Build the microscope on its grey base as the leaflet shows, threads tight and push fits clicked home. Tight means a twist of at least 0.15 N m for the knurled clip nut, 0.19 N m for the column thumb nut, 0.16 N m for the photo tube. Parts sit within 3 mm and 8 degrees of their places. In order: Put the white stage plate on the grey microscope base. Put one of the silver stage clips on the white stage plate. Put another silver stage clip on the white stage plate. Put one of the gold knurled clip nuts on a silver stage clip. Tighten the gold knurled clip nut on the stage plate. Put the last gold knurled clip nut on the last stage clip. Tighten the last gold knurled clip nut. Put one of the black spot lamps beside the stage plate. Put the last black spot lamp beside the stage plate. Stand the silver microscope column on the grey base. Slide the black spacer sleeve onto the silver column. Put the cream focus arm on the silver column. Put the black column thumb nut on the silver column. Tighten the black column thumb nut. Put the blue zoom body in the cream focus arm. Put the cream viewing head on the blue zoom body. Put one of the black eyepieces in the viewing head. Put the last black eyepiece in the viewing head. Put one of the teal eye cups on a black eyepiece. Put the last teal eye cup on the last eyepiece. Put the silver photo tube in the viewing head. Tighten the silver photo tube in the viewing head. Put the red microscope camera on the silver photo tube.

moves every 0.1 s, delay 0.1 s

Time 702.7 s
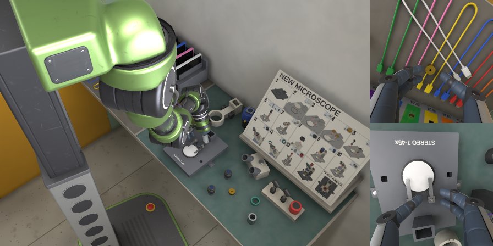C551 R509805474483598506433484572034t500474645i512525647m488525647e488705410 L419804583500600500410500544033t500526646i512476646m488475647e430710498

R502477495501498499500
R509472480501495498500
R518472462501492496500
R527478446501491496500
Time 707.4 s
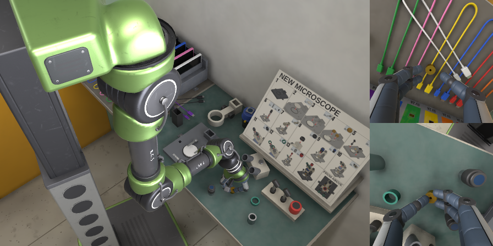C551 R544804418499600501408499540008t500487643i512512645m488513645e473714366 L419804583500600500410500544033t500526646i512476646m488475647e430710498

R469462547502482500500
R464476559502484500500
R463490567501485500500
R462499570501486500500
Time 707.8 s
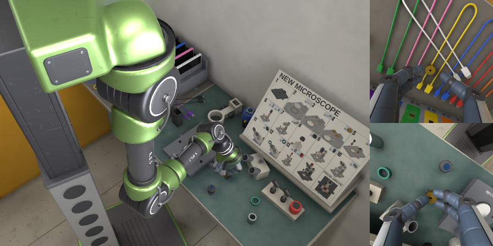C551 R535793431499600503403498522008t500487643i512512645m488513645e473714364 L419804583500600500410500544033t500526646i512476646m488475647e430710498

R463507570500486500500
R465512567500486500500
R471516557499487499500
R479518543499488499500
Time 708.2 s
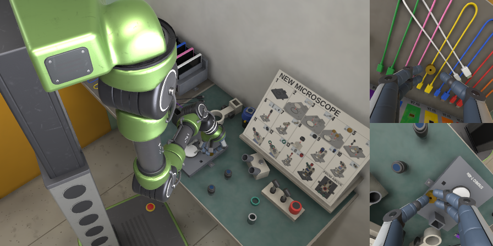C551 R523794454499600502400499506008t500487643i512511645m488513645e479714375 L419804583500600500410500544033t500526646i512476646m488475647e430710498

R487516526499492499500
R493512514500495500500
R497507505500497500500
hold
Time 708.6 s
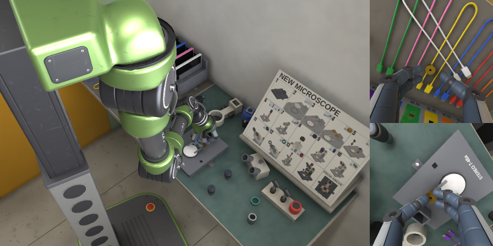C551 R517800466500600500400500495007t500487643i512511645m488513645e481713386 L419804583500600500410500544033t500526646i512476646m488475647e430710498

Rt500506498i500495498m500494498
hold
hold
hold
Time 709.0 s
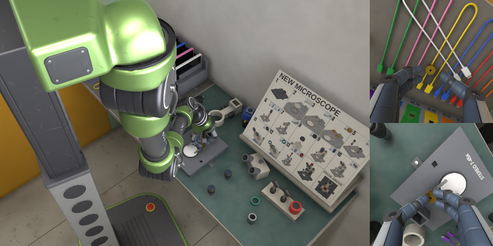C551 R517801466500600500400500493007t500487643i512511645m488512645e481713387 L419804583500600500410500544033t500526646i512476646m488475647e430710498

hold
R500499499
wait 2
R499499499501500498500
R499499499501500496500
R498499499501500494500
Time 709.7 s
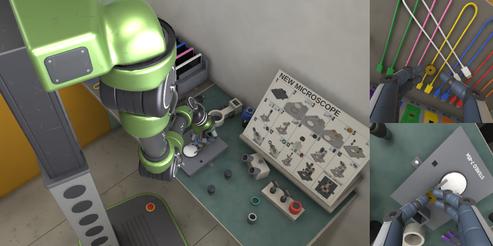C551 R517801467501600501400501493007t500487643i512511645m488512645e481713387 L419804583500600500410500544033t500526646i512476646m488475647e430710498

R498498499501500493500
R498498499501500492500
R498499499501500492500
R498499499500500492500
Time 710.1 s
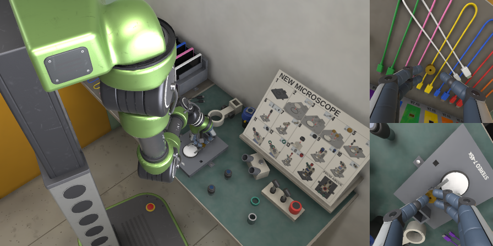C551 R517800467510600502401510493007t500487643i512511645m488512645e480713386 L419804583500600500410500544033t500526646i512476646m488475647e430710498

R497499499500500492500
R497499499501500492500
R498499499501500492500
R498499499501500493500
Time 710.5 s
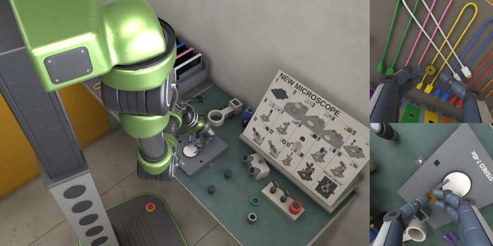C551 R516800467520598502402520493007t500487643i512511645m488512645e479713386 L419804583500600500410500544033t500526646i512476646m488475647e430710498

R498498499501500493500
R498499499501500494500
R499499498500500495500
R499499499500500497500
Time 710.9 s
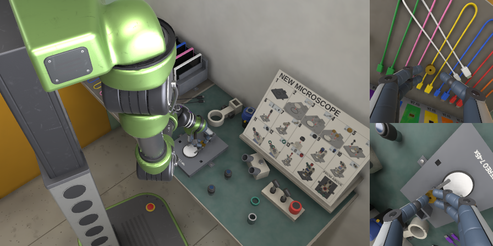C551 R516800467527596503404527494007t500487643i512511645m488512645e479713386 L419804583500600500410500544033t500526646i512476646m488475647e430710498

R499499499
hold
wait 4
R500501499500500499500
R499503498
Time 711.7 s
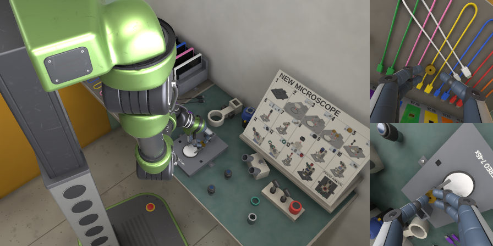C551 R516800467529596503404529494007t500487643i512511645m488512645e479713387 L419804583500600500410500544033t500526646i512476646m488475647e430710498

R499505498
R499505498500500499500
R500505499
R500505500
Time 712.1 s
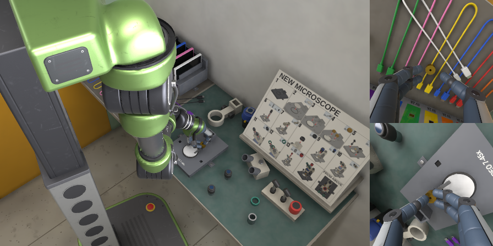C551 R516801466530595503405530494007t500487643i512511645m488512645e479713387 L419804583500600500410500544033t500526646i512476646m488475647e430710498

R499506499
R499504499
R499503499
hold
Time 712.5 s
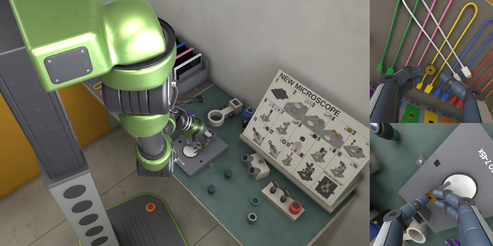C551 R516803467530595503405530494007t500487643i512510645m488512645e479713389 L419804583500600500410500544033t500526646i512476646m488475647e430710498

Rt500508497i500495498m500494498
hold
Rt500509496m500493497
Rt500508497i500496499m500495498
R498500499500500502500t500495501i500509502m500507501
R497500499500500504500t500474503i500528503m500527502
R496500498500500505500t500463502i500538502m500537502
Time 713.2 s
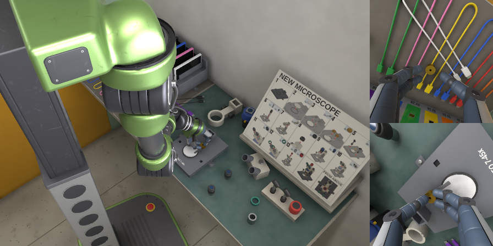C551 R515804467529596503405529494012t500485644i512514646m488515646e479712389 L419804583500600500410500544033t500526646i512476646m488475647e430710498

R497499498499500505500t500466500i500531500m500530500
R496500498499500505500t500483499i500522499m500520499
R496501498500500505500i500517499m500516499
R495501499500500506500i500515499m500517499
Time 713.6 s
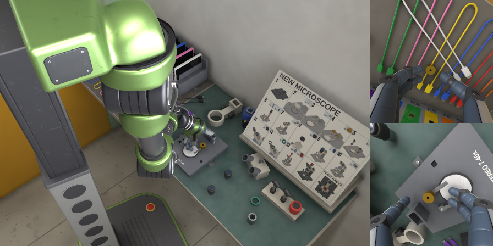C551 R515803466523597502403523493076t500449645i512544646m488540647e479713388 L419804583500600500410500544033t500526646i512476646m488475647e430710498

R494501499500500506500i500515499m500518498
R493501500500500506500i500513499m500520498
R493500501500500505500i500511499m500522497
R492500501501500505500m500525497
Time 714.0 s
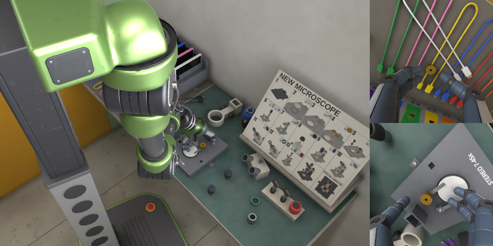C551 R514804466517599501402517493080t500449645i512553646m488539647e479713387 L419804583500600500410500544033t500526646i512476646m488475647e430710498

R492499502501500505500i500506500m500527497
R492499502501500506500i500503500m500530496
R491498502501500506500i500500501m500533496
R491498503501500507500i500498501m500535495
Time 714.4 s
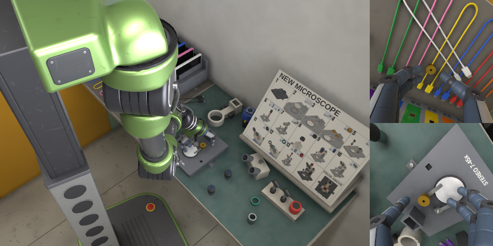C551 R513804465512599500401512493082t500449645i512558645m488538646e480713387 L419804583500600500410500544033t500526646i512476646m488475647e430710498

R491498503501500507500i500493501m500538494
R491497504501500507500i500493501m500541493
R490497504501500507500i500494500m500543492
R489496505501500507500i500497500m500546491
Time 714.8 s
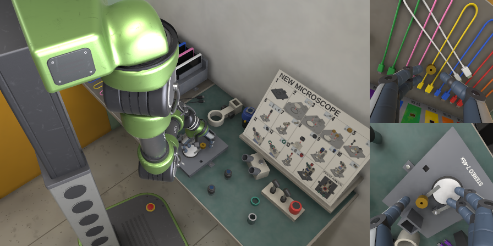C551 R512805464506600499400506494079t500449645i512552647m488537646e480713386 L419804583500600500410500544033t500526646i512476646m488475647e430710498

R489496506501500507500m500547490
R494499500500500506500m500494501
R497500498500500505500t500501500m500474507
R496500493500500504500m500473507
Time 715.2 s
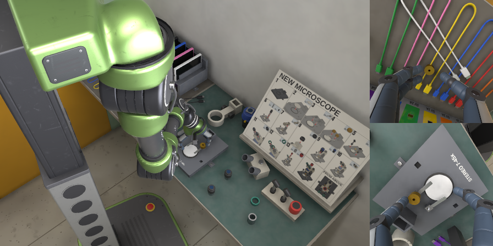C551 R508804466499600500400499493098t500446645i512550646m488572642e480713387 L418804583500600500410501544033t500526646i512476646m488475647e429710498

R493501489t500504500m500484503
R490501486t500505501
R487501486t500507501
R486500490t500509501
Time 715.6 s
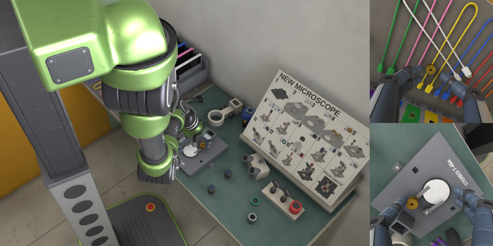C551 R506804463497600499400497494090t500444645i512550646m488551646e479713383 L419804583500600500410500544033t500526646i512476646m488475647e430710498

R485500495t500510501m500499500
R486500503t500509501
R489500508
R493500512t500499500
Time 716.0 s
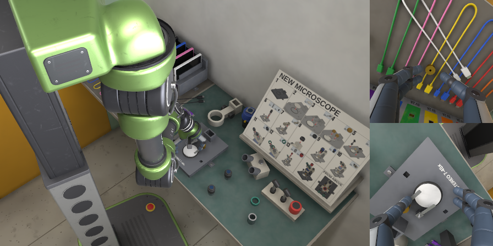C551 R502804462497600499400496494080t500453646i512550646m488551646e479714382 L419804583500600500410500544033t500526646i512476646m488475647e430710498

R497500514t500496499
R501500515t500494499
R505499514t500493499
R510499512
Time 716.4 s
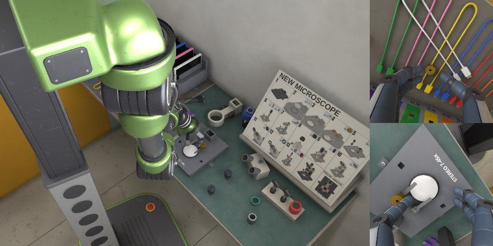C551 R501804467496600499400496494079t500454646i512550646m488550646e479713387 L419804583500600500410500544033t500526646i512476646m488475647e430710498

R513499508t500491499
R515499502t500489499
R514500495t500488499
R512500488t500489500
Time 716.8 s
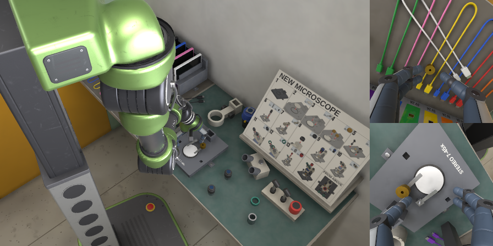C551 R504804471496600500400496493082t500451645i512550646m488550646e480712391 L419804583500600500410500544033t500526646i512476646m488475647e430710498

R509500482t500492500
R504500480t500497500
R499500480t500501500
R494500482t500504500
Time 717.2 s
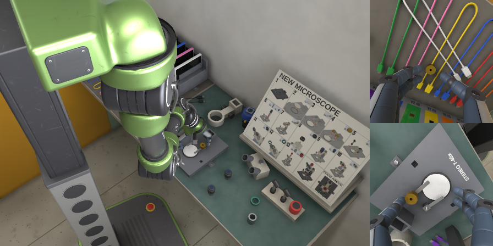C551 R507804466496600500400496493093t500440645i512550646m488550646e480713387 L419804583500600500410500544033t500526646i512476646m488475647e430710498

R490500485t500506501
R488500491t500508501
R487500496t500509501
R487500502t500509501
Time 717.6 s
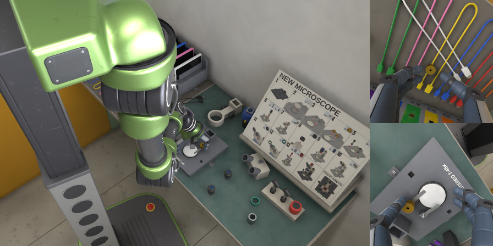C551 R504804461497600499400496494090t500443645i512550646m488550646e479714382 L419804583500600500410500544033t500526646i512476646m488475647e430710498

R488500506t500508501
R492499506t500506500
Rt500504500
hold
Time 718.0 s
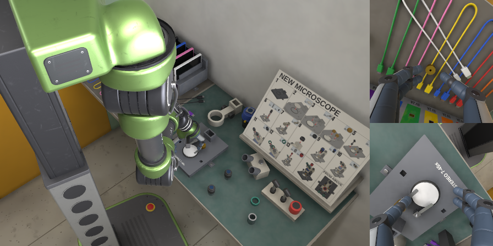C551 R501804463497600499400496494081t500452646i512550646m488550646e479713383 L419804583500600500410500544033t500526646i512476646m488475647e430710498

Rt500500501
Rt500499500
Rt500498500
R500500501t500497499
R499500506t500497500
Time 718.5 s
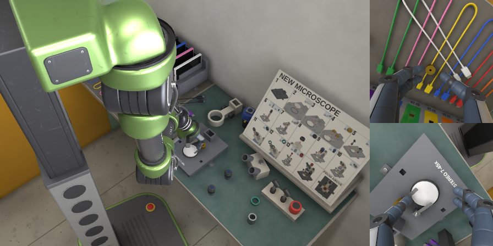C551 R501804463496600499400496494080t500453646i512550646m488550646e479713383 L419804583500600500410500544033t500526646i512476646m488475647e430710498

R500500512t500496500
R502499516t500495500
R506499516t500494499
R510500513t500492499
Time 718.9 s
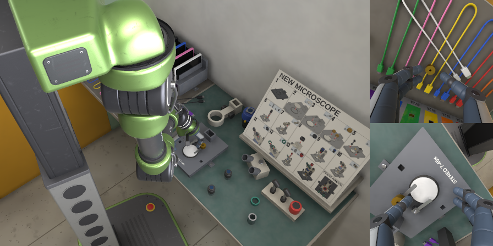C551 R500804466496600499400496494079t500454646i512550646m488550646e479713387 L419804583500600500410500544033t500526646i512476646m488475647e430710498

R513500508t500490499
R514500501t500489499
R514500494t500488499
R512500488
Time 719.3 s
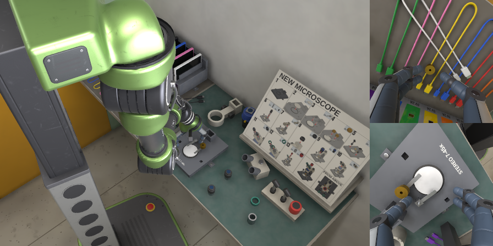C551 R504804471496600500400496493081t500452645i512550646m488550646e480712391 L419804583500600500410500544033t500526646i512476646m488475647e430710498

R509500483
R503500480
R498500480t500501501
R494500482t500504501
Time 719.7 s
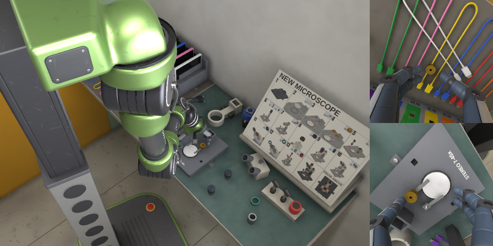C551 R507804466496600500400496493093t500440644i512550646m488550646e480713385 L419804583500600500410500544033t500526646i512476646m488475647e430710498

R491500486t500506501
R488500491t500508501
R486500496t500509501
R487499502t500508501
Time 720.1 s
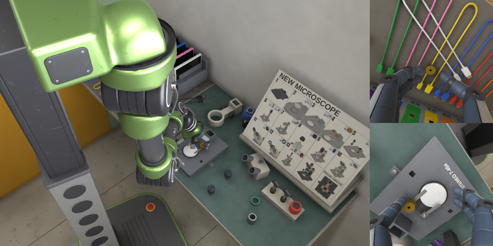C551 R504804461497600499400496494089t500444645i512550646m488550646e479714382 L419804583500600500410500544033t500526646i512476646m488475647e430710498

R489499508t500507501
R492499513t500506500
R496499517
R501499518
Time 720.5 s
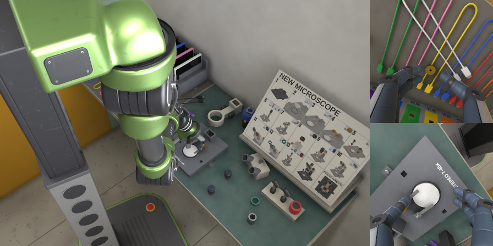C551 R501804464497600499400496494080t500453646i512550646m488550646e479713385 L419804583500600500410500544033t500526646i512476646m488475647e430710498

R505499517t500498500
R509499512t500496500
R512499508t500494500
R514499501t500492500
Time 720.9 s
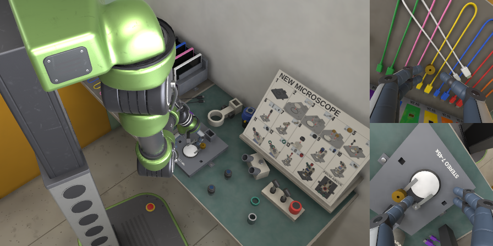C551 R502804469496600499400496494077t500456646i512550646m488550646e479712389 L419804583500600500410500544033t500526646i512476646m488475647e430710498

R514500495t500490500
R512500489t500489500
R510500483t500488499
R505501477t500489499
